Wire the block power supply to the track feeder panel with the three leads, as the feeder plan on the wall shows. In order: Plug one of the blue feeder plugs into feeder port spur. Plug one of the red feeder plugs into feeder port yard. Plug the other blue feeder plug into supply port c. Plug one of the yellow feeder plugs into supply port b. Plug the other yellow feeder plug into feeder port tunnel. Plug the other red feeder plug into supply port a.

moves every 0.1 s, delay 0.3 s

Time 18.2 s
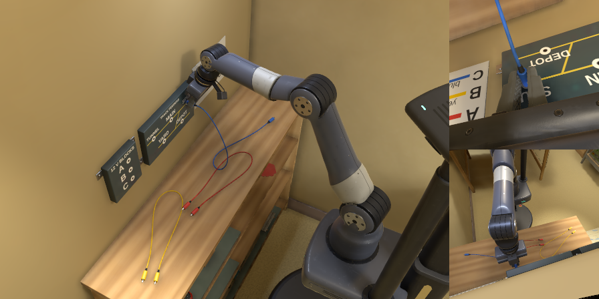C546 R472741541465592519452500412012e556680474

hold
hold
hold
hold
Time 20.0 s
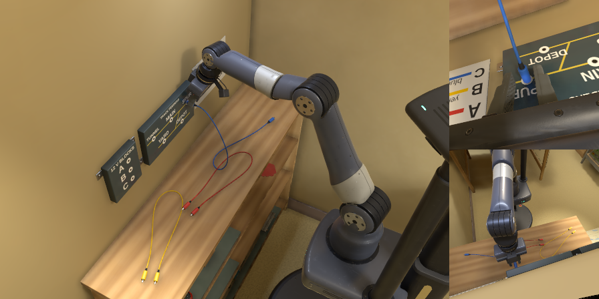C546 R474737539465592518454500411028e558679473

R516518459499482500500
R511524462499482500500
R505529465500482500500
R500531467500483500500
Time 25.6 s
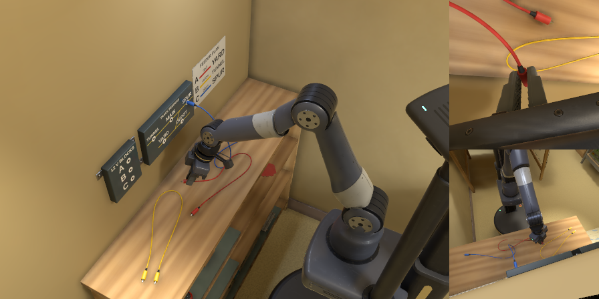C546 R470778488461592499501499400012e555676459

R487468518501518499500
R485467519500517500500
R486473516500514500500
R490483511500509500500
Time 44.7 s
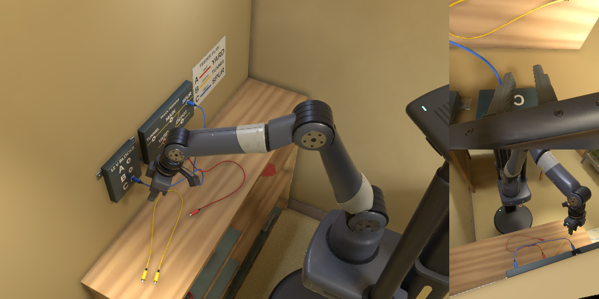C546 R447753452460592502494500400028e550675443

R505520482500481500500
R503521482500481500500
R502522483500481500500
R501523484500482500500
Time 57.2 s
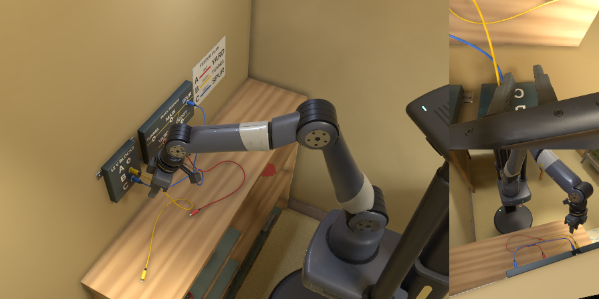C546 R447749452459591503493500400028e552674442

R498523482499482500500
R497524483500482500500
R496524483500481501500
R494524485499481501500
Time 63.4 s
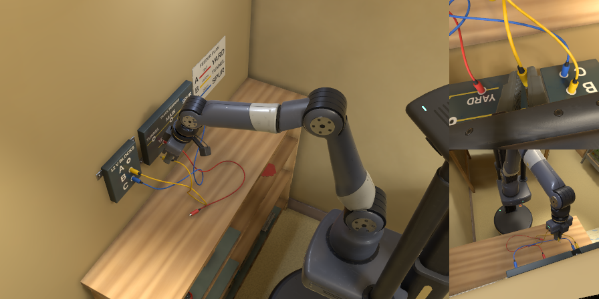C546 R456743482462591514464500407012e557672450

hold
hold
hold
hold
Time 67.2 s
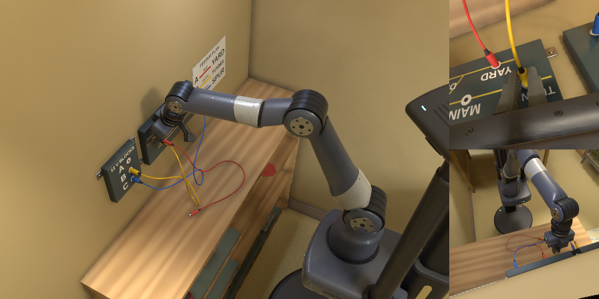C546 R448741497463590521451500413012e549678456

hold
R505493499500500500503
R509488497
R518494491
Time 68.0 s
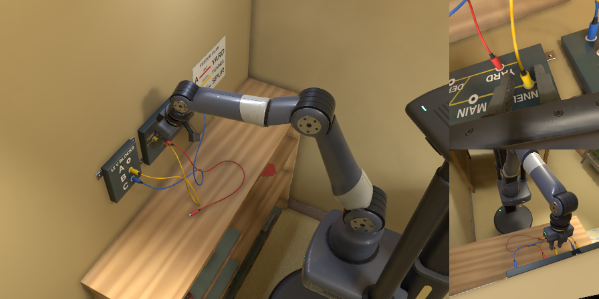C546 R453739494463591521452500412031e553676454

R535533473500487499500
R529539473500485499500
R522543474499483499500
R516546476499482498500
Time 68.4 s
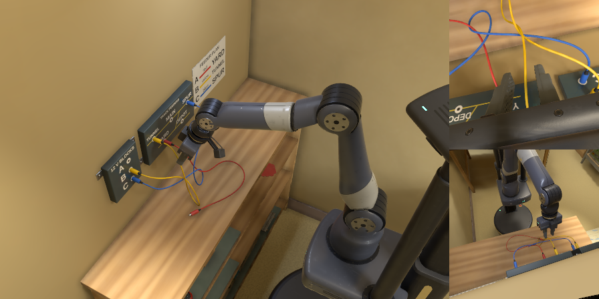C546 R469749482460591515464500407031e566668449

R511549479499481498500
R508550482500481499500
R508551486500482499500
R506549494500484499500
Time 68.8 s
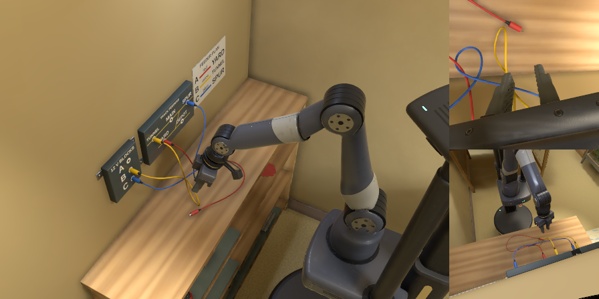C546 R477769471460592504490500401031e568667448

R503546503500486499500
R498533511500491500500
R494519516
R494508517500499500500
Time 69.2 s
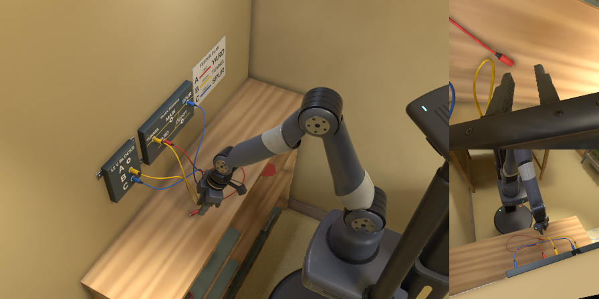C546 R479791467462592494516500401031e556673452

R496503515
R498501510
hold
hold
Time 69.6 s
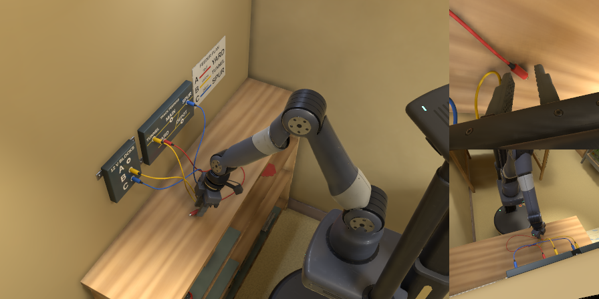C546 R477799473463592491522500402031e548679458

hold
R498505498
R496511497
R496511497
R497507499
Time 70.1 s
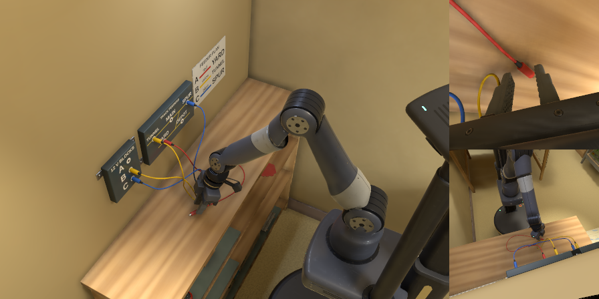C546 R476800475463592492521500402031e547680459

R499504500
R500501500
hold
R501499500500500501469
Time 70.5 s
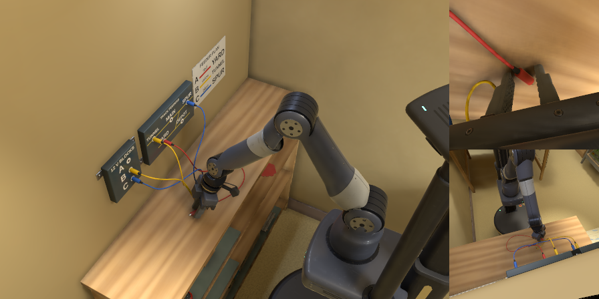C546 R474804474463592492521500402031e544683459

hold
R501499500500500500500
hold
hold
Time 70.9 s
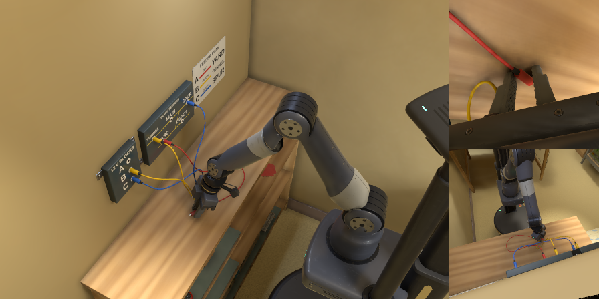C546 R474805474462592492522500402020e544683460

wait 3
R502490498500501500500
R504480494500503500500
R505473482500505500500
R503470469500507500500
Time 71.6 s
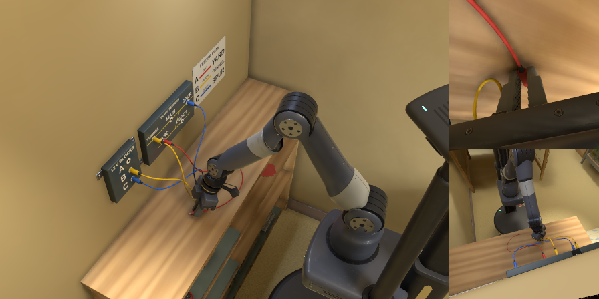C546 R474805474462592492521500402012e544683460

R500467461500509500500
R498467458500509500500
R495465459500510500500
R492464461499512500500
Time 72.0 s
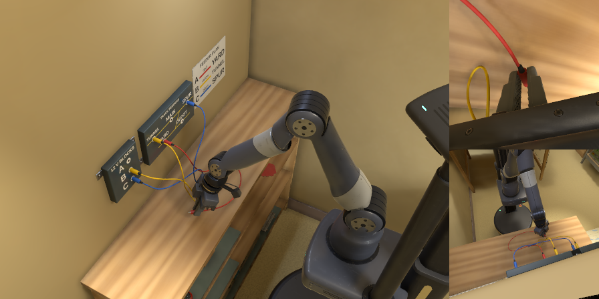C546 R475794466462592495514500401012e551676452

R487460467499514500500
R483458476499516499500
R478456490500518499500
R475456505500518500500
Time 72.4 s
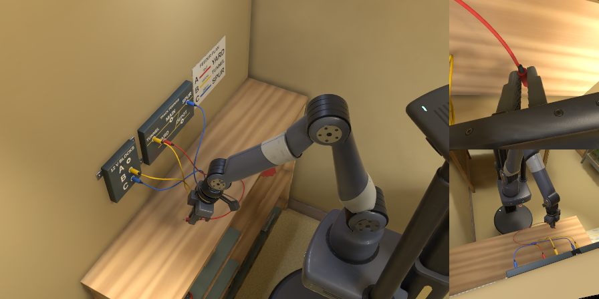C546 R472779448461592501498500400012e559670441

R474459519500517500500
R474463530500516500500
R474467536500514501500
R474468536500511501500
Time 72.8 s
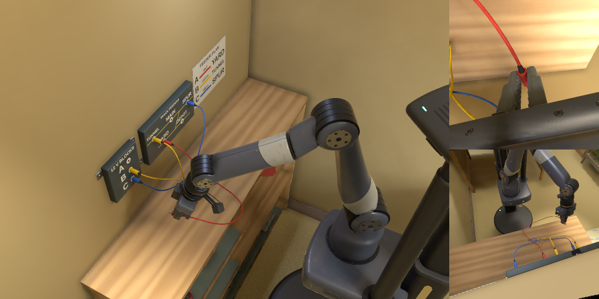C546 R463759443463592511473500404012e561670437

R472469528
R470472517
R472481511
R478492507
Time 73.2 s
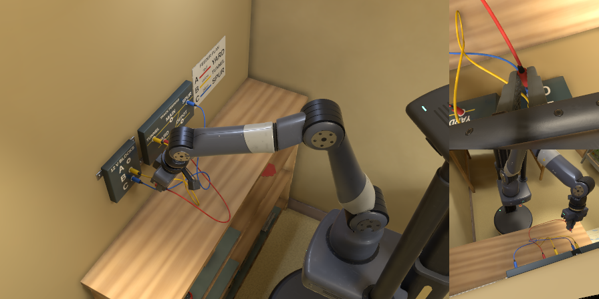C546 R451744457466592518453500412012e554673441

R488497504
hold
hold
hold
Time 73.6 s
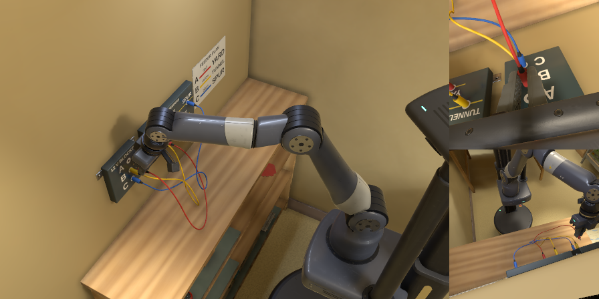C546 R440736463467592518452500412012e543681444

R501499501
R501499503
R501499505
R501498506
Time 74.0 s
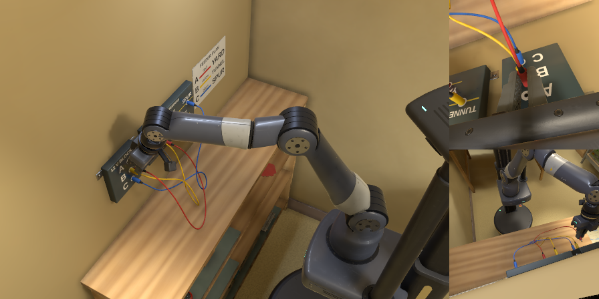C546 R439736464466592519452500412012e542681444

R500498506
R499499505
R498500505500501501500
R497499504
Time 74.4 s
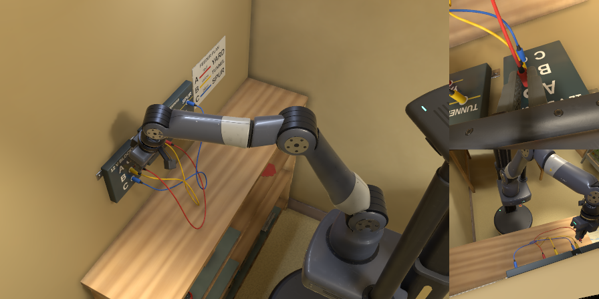C546 R438735465466592519452500412012e542681444

R497499504
R497499503
R497499503
R496499503
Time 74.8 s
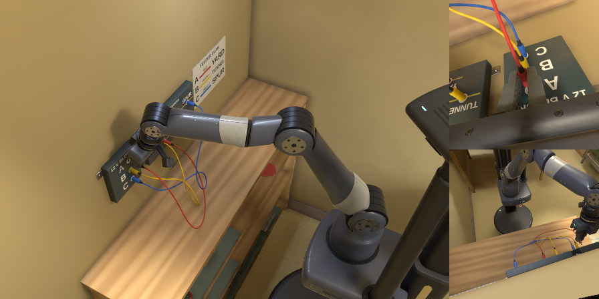C546 R437735467466592519451500413012e541683445

R496499503
R496498503
R496499504
R494499504
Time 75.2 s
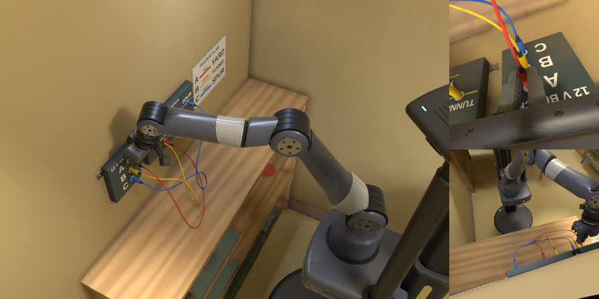C546 R435736469466592519451500413012e539685446

R493499505
R492499505
R492499505
R494499504
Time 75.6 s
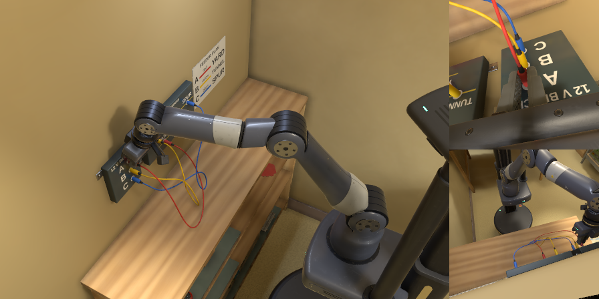C546 R434736469467593518451500413012e536687446

hold
hold
R498499502
R502499500
R503499500
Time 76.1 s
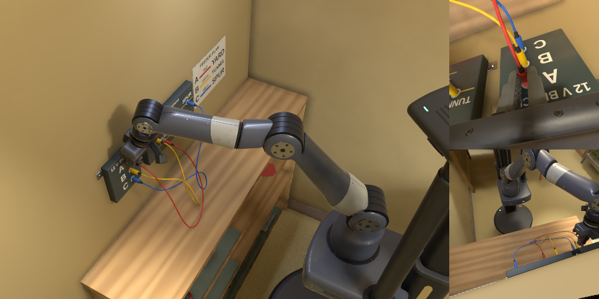C546 R433736470468593518451500413012e535688447

hold
hold
hold
hold
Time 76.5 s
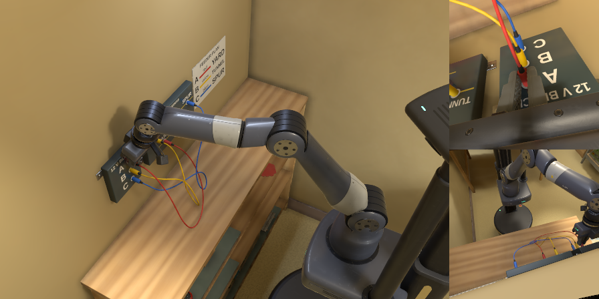C546 R433736470466592519451500413012e537686447

R502499500500500500516
hold
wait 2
R501499501
hold
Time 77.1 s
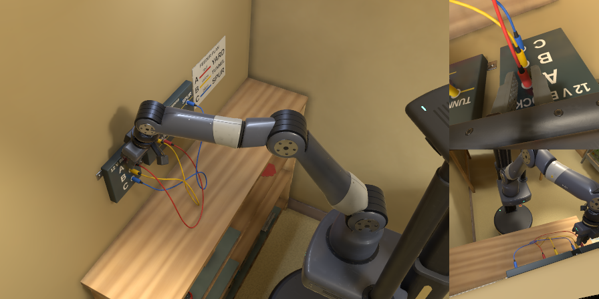C546 R433736469466592519451500413026e537686446

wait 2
R505490498500500500522
R511481495
R519473491500500499500
R526470488499500498500
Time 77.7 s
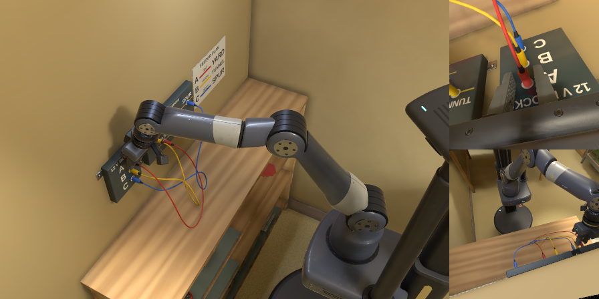C546 R433735469466592519451500413029e537686447

R533473484498500497500
R537479481
R539485480499500498500
R538490482
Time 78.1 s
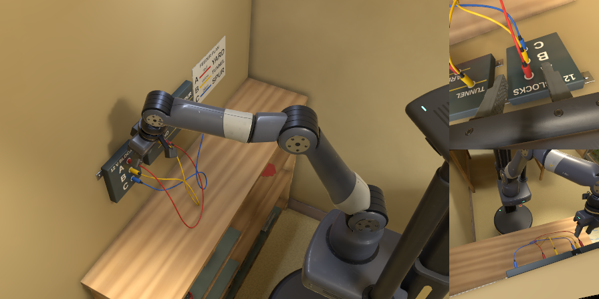C546 R442724465468593518451500413050e543681445

R529495486
R519497491
R510499496
hold
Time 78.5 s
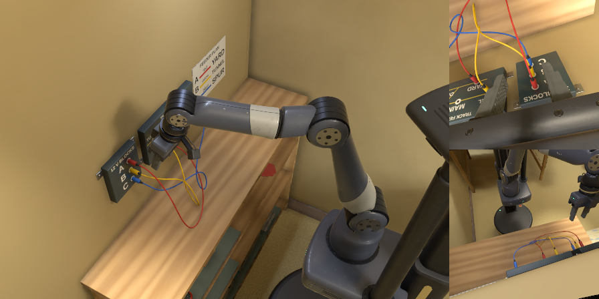C546 R457719456469594517451500413050e558671441

hold
hold
hold
R501499501
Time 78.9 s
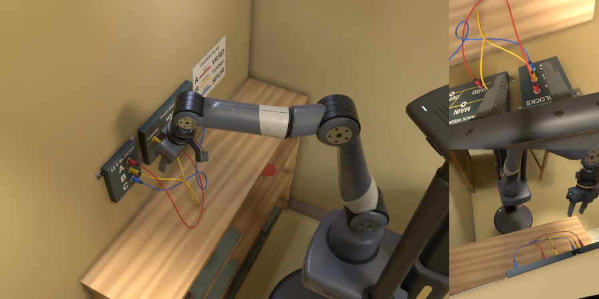C546 R461718454470594517451500413050e563669440

hold
R501499501
hold
hold
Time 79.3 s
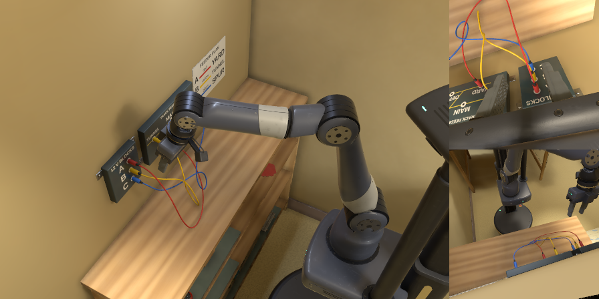C546 R461718454470594517451500413050e562669440

hold
hold
hold
hold
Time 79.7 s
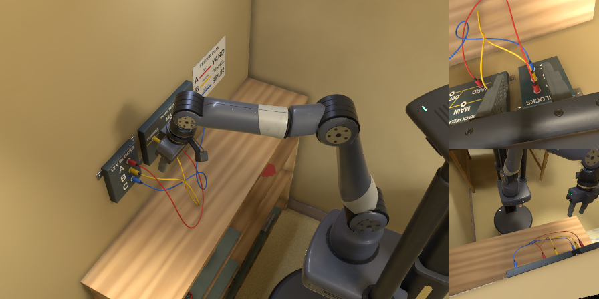C546 R461718454470594517451500413050e562669440

done
